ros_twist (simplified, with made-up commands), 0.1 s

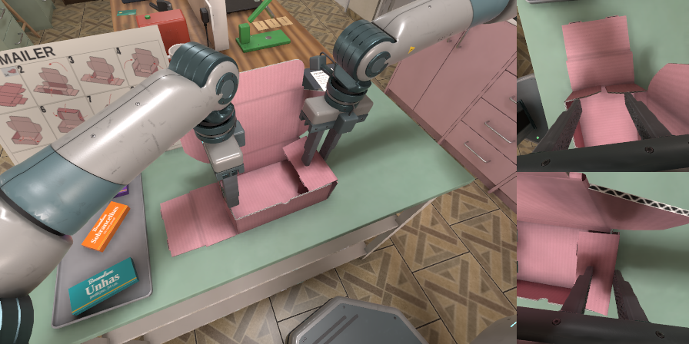R 541 -76 82, 4 10 -99, -21 -97 -11, 36. L 580 142 97, 0 0 -100, 98 -18 0, 76. Base. Camera 305 245 552, 48 -32 -82, -56 -83 0

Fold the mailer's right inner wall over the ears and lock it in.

right_twist: {linear: {x: 0.000, y: 0.000, z: 0.000}, angular: {x: 0.00, y: 0.00, z: 0.00}}
right_gripper: {position: 0.009}
left_twist: {linear: {x: 0.000, y: 0.000, z: 0.000}, angular: {x: 0.00, y: 0.00, z: 0.00}}
left_gripper: {position: 0.076}
cmd_vel: {linear: {x: 0.000, y: 0.000}, angular: {z: 0.00}}
